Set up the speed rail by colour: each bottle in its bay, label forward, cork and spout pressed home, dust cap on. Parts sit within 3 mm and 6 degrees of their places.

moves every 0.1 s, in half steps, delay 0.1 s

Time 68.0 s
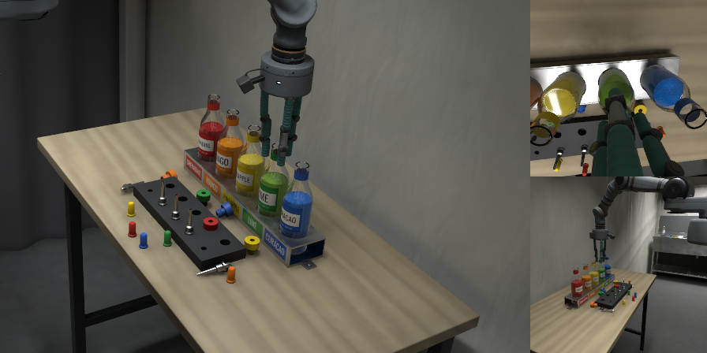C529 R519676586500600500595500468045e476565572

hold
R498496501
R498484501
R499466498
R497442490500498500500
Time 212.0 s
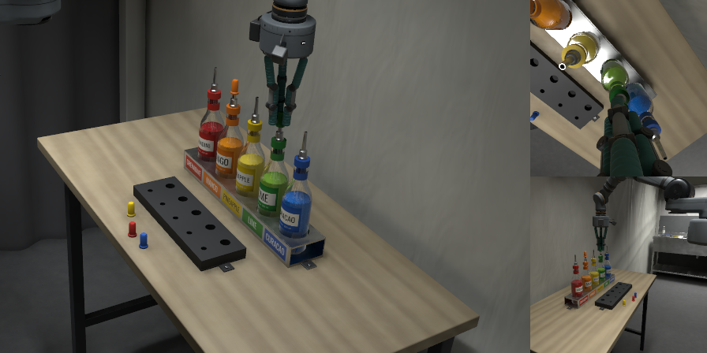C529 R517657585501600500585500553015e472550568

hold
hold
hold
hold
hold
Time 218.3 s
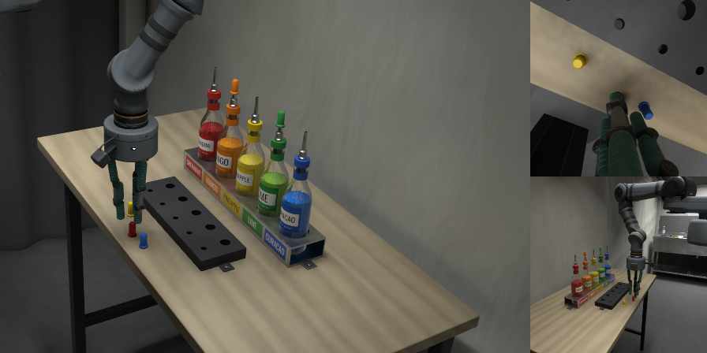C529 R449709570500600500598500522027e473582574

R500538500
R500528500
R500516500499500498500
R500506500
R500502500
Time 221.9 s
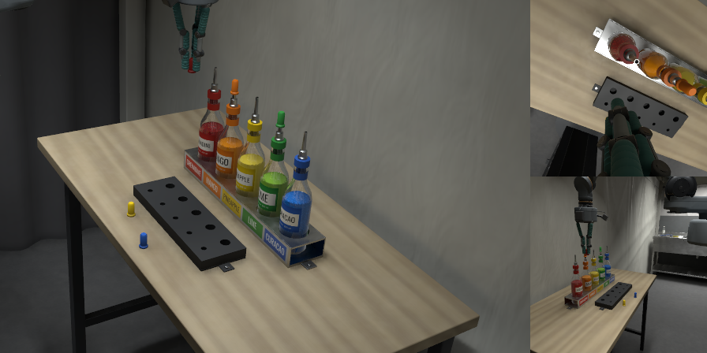C529 R475647631500600499598500522012e441538600

R554486546
R539494530
R519498515
hold
R500500500
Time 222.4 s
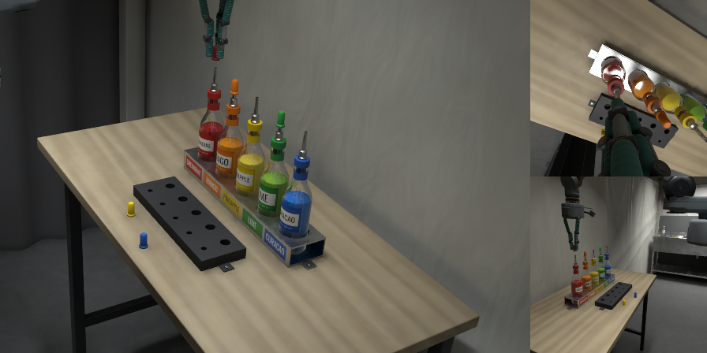C529 R483645639500600500598500522012e445544603

hold
R502502499
R502510499
R500518500
R500520500
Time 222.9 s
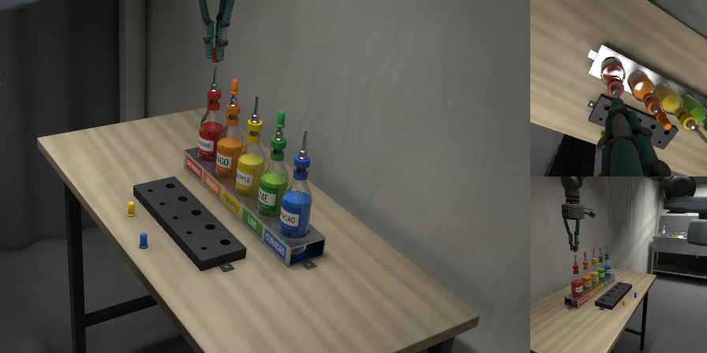C529 R483648639500600500598500522012e446545603

R500518500
R500518500
R500520500
R501522502
R501522502
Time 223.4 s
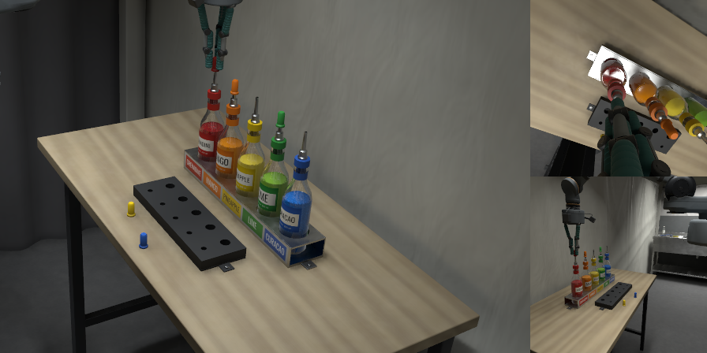C529 R483653639500600500598500522012e447548605

R499520503
R500516500
R500510500
R500506500
hold
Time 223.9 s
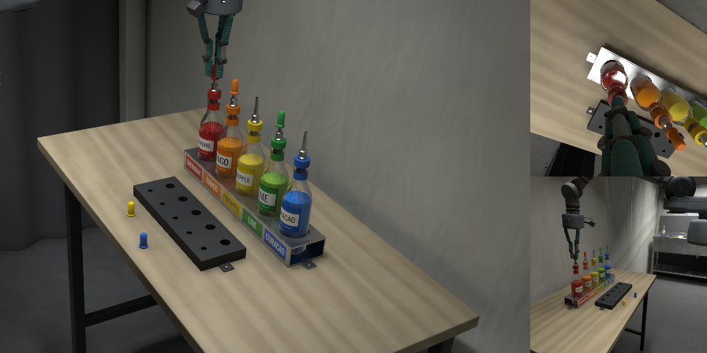C529 R483657639500600500598500522012e448550605

hold
R500502500500500500515
hold
hold
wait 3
R500500500
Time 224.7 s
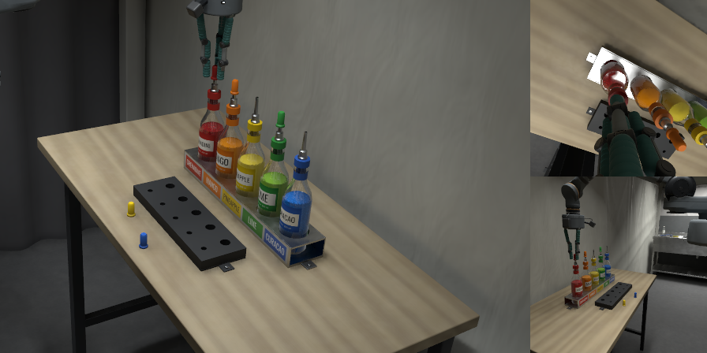C529 R483657639500600500598500522027e448550605

hold
R500490500
R500472500
R493450492
R482430476
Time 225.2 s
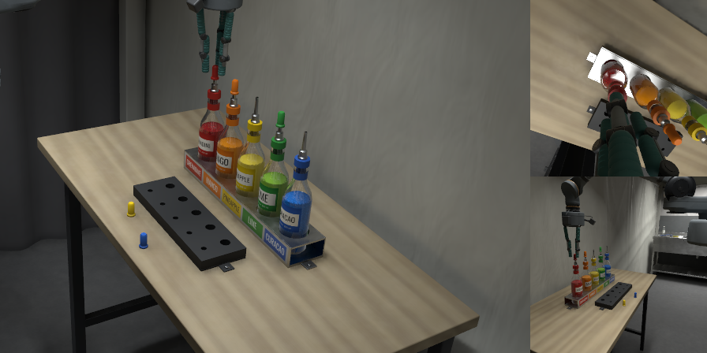C529 R483651638500600500598499522027e446546604

R467442456
R450488434
R441528424
R441550426
R444562429
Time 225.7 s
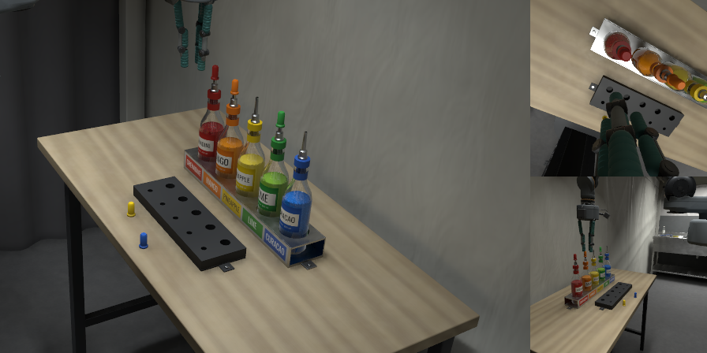C529 R470650621501600501598499522027e439532595

R447570431
R450572434
R451576438
R454580441
R457582442
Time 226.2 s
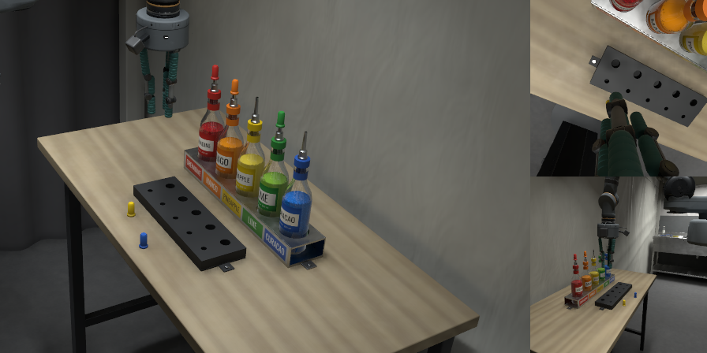C529 R456671603500600500598500522027e446539596

R458584446
R461588449
R467588456e537598491
R474590462e528600481
R477580474
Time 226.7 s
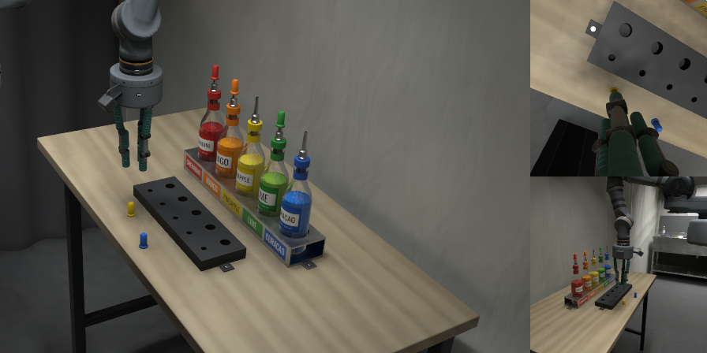C529 R446695590500600501598500522027e459564595

R490558487
R498536494
hold
R500502500
hold
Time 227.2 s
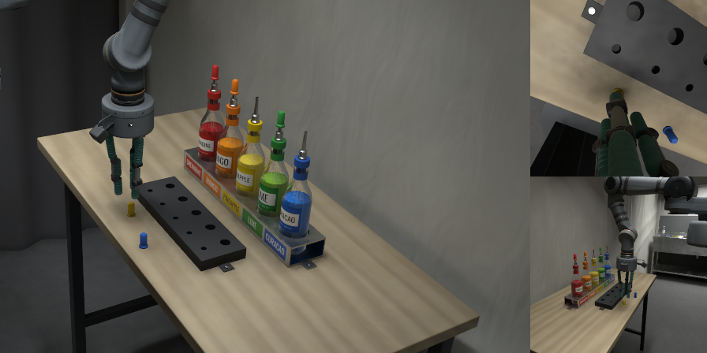C529 R444704588500600500598500522027e461574595

hold
R504512501
R506526500
R504540501
R501546502
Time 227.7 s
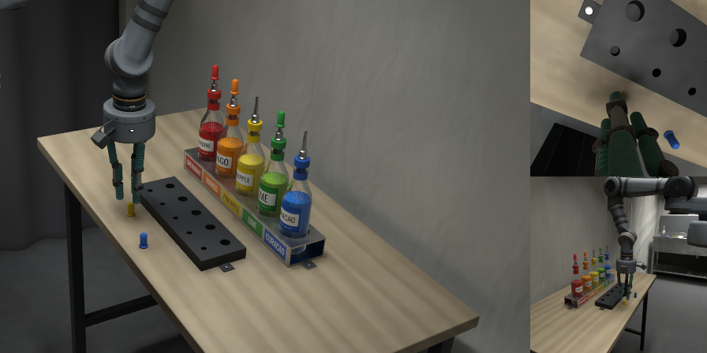C529 R445710588500600500598500522027e462580595

R500538500
R500526500
R500516500
R500508500
hold
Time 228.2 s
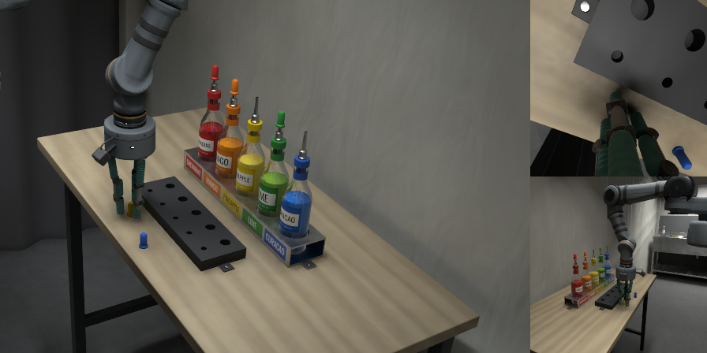C529 R445716589500600500598500522027e462587595

hold
R500500500500502500480
hold
hold
hold
hold
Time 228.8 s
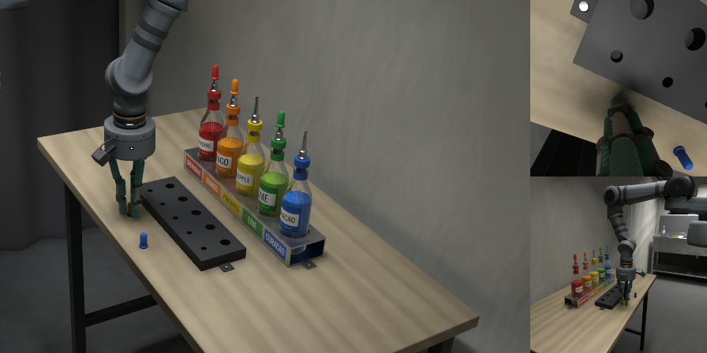C529 R445716589500600500598500521013e462587595

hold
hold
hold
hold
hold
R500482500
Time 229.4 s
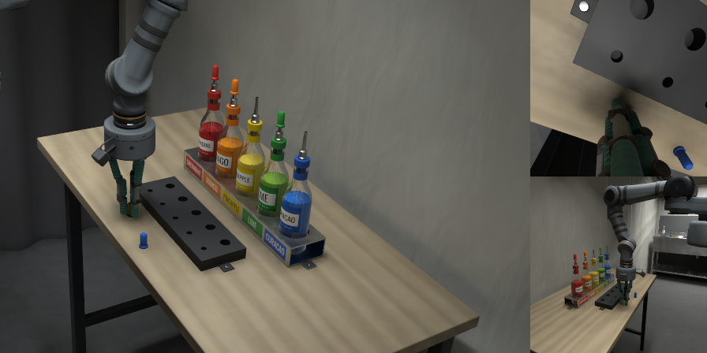C529 R445716589500600500598500521012e462587595

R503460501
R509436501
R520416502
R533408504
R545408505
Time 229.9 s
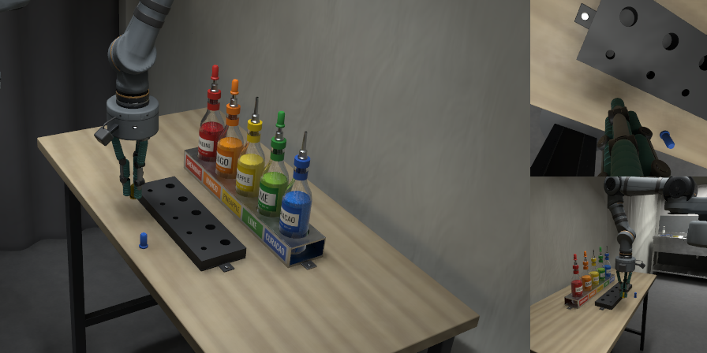C529 R449700589500600500598499521013e461566593

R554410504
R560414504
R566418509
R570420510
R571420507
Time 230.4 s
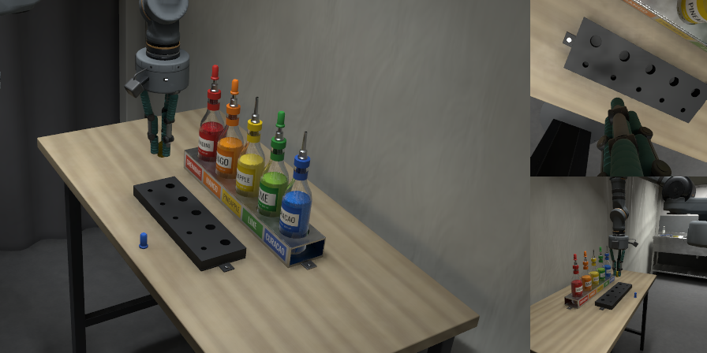C529 R464676591500600500598500521013e455543585

R571422507
R574422510
R576426516e494478487
R580434521
R586442526
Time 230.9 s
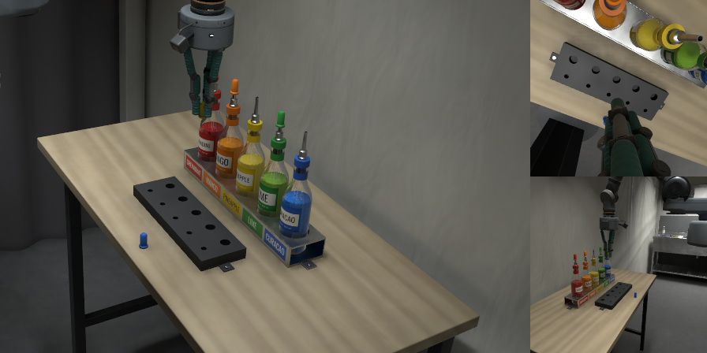C529 R484655594500600500598500521012e452534580

R587456531
R582470535
R564484530
R543494524
R521498514
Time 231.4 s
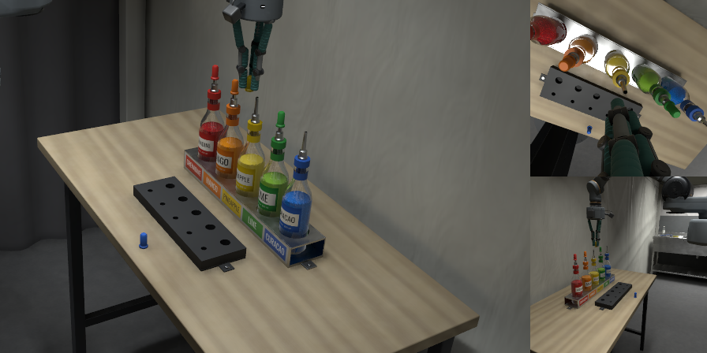C529 R505646602499600500598501521012e460542581

hold
hold
R500500500
R502502499
R500510500
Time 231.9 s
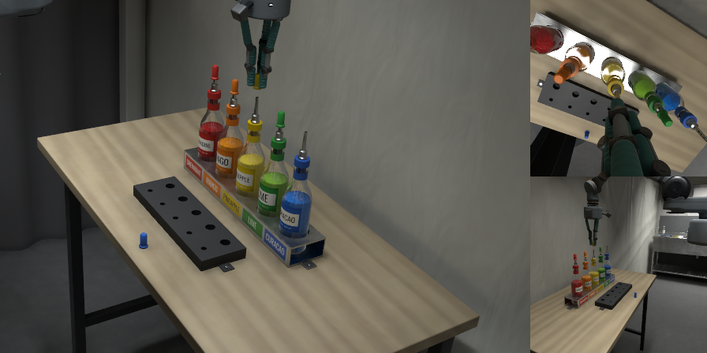C529 R506645604500600500598500521012e460543581

R500518500
R500520500
R500518500
R500518500
R500520500
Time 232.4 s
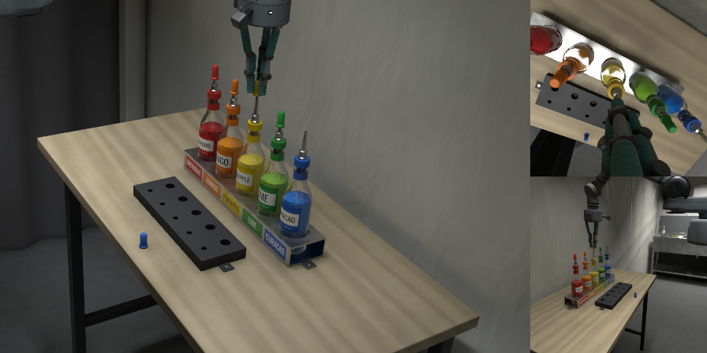C529 R506650604500600500598500521012e461545582

R500522500
R500524500
R501520502
R500516500
R500510500
